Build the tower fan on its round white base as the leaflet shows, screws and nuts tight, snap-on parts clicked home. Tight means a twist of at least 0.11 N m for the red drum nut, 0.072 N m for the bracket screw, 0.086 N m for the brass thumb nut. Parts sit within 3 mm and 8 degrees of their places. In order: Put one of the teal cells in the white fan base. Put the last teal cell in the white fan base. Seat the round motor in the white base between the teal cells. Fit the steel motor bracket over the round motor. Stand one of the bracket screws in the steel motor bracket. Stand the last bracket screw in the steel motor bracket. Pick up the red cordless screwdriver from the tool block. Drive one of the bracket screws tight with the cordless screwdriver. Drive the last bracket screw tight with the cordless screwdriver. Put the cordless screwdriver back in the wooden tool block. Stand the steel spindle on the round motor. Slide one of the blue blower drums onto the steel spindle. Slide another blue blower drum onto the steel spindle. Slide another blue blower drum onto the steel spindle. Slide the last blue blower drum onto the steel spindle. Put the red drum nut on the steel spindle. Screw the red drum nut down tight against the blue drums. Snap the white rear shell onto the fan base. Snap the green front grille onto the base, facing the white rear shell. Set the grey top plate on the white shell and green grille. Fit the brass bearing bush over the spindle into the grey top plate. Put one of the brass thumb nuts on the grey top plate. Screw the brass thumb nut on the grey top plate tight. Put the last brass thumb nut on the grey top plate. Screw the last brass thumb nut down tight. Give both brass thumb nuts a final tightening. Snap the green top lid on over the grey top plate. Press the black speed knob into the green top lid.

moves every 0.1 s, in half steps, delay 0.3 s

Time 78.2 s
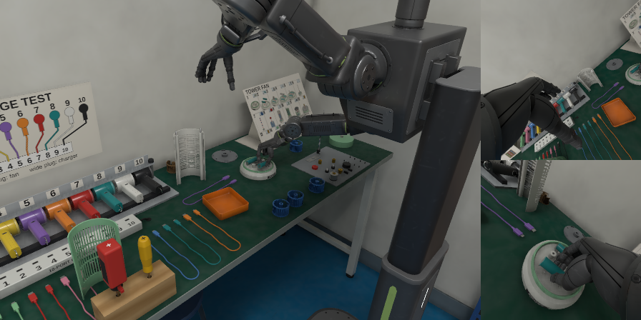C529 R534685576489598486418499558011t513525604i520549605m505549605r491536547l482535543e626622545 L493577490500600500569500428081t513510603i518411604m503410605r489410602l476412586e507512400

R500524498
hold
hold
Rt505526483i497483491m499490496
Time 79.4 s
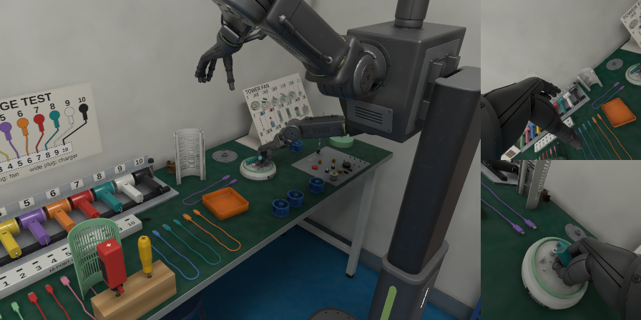C529 R534688576489598486418499558000t513541600i520543604m504534598r491536547l482535543e624622545 L492577490500600500569500428081t513510603i518411604m503410605r489410602l476412586e507512400

R502494496516514488500t499491502i500505500m501512503r500500501l500500501
R502494496516516486500t499486504i500508501m501515505r500498505l500499503
R500494496516516486500t498487504i500508501m501514505r500499503
R502494496513512489500t499491503m500509503r500499505l501499504
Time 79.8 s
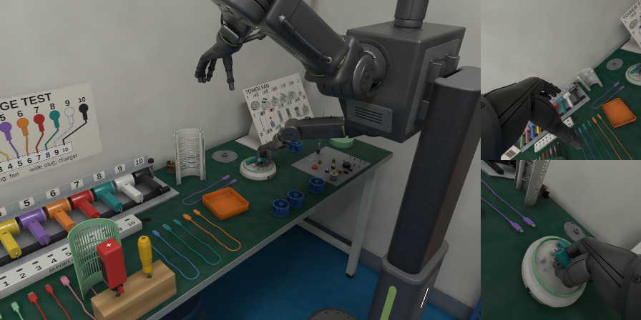C529 R534688576493599491421500561000t514539599i520546604m504538599r491536547l482535543e624623543 L492577490500600500569500428081t513510603i518411604m503410605r489410602l476412586e507512400

Rt500495502i500503501m500505502r500499504l501499503
R502498498t500497501i500502500l501499503
Rr500499502
Rl500500501
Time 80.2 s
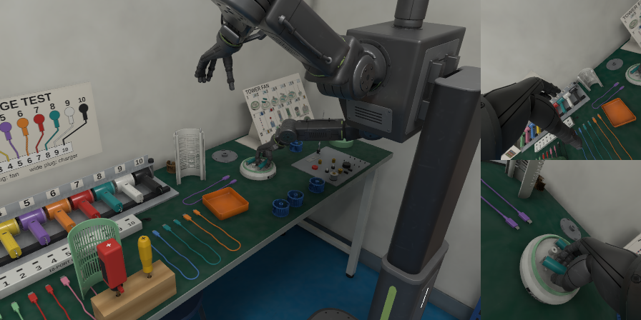C529 R534687576500600499426500567017t513525604i520555605m505554604r491535552l482533547e622624539 L492577490500600500569500428081t513510603i518411604m503410605r489410602l476412586e507512400

Rr500500501l500500501
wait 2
R502496500505500495500
R502494500511502489500
R500492500516502486500
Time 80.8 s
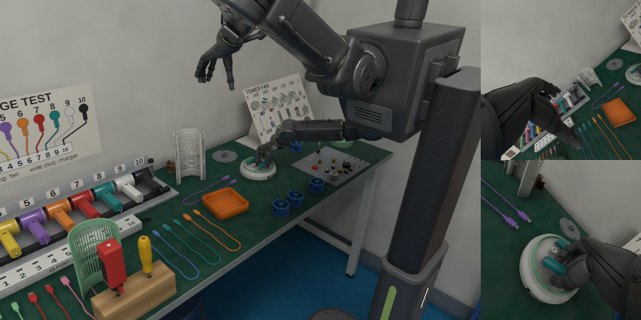C529 R534687576500600500426500568021t513523604i520556605m505556605r491534555l482532550e621624538 L492577490500600500569500428081t513510603i518411604m503410605r489410602l476412586e507512400

R500490500518504484500
R500490500518502484500
R498490500518502484500
hold
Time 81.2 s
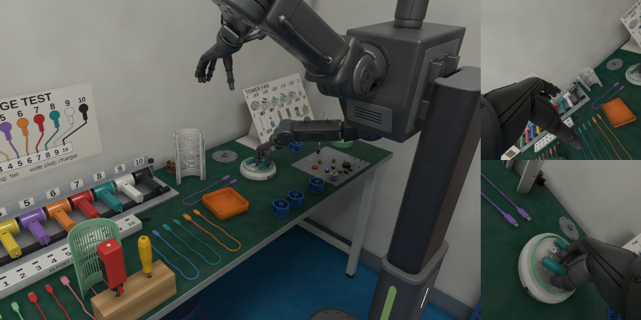C529 R534686576506600506427500568021t513523604i520556605m505556605r491534555l482532550e620624538 L492577490500600500569500428081t513510603i518411604m503410605r489410602l476412586e507512400

R502494500507502493500
hold
hold
hold
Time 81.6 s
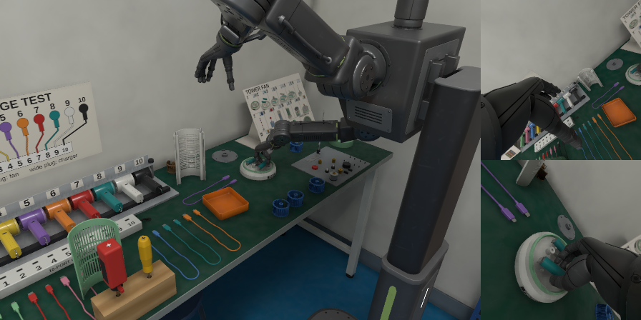C529 R534685576514598515428500569021t513523604i520556605m505556605r491534555l482532550e617624536 L492577490500600500569500428081t513510603i518411604m503410605r489410602l476412586e507512400

hold
Rt500505500i500496500m500495500
hold
Rt500505500i500496500m500495500
R502500500t500499500i500495500m500500499
Rm500500499
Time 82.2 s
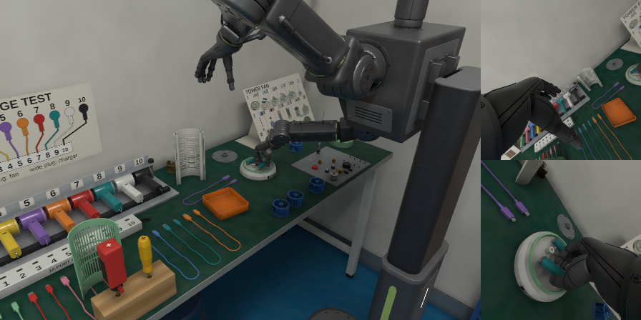C529 R534685576515598515428500570019t513523604i520556605m505555605r492534555l482532550e616624536 L492577490500600500569500428081t513510603i518411604m503410605r489410602l476412586e507512400

Rt501511497i499497499m500494498
Rt503529489i498490496m499486495r500500498l500501498
Rt506541477i497483492m499481490l501500498
Rt507543474i496481491m499479489r500500497l501500498
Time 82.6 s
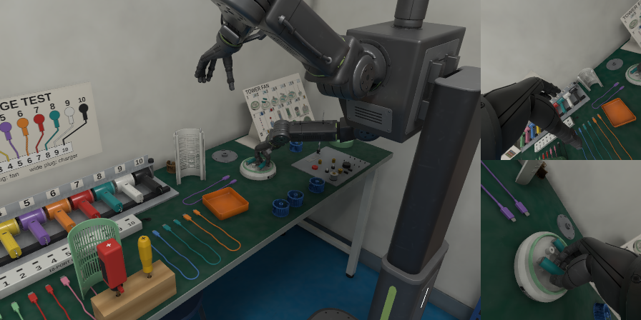C529 R534685576515598515428500570017t512523605i521551606m505553605r491534555l482532550e616624536 L492577490500600500569500428081t513510603i518411604m503410605r489410602l476412586e507512400

Rm499479488l501500498
Rr500500498
Rr500500498l500500498
Rt507542473r500500498l500500498
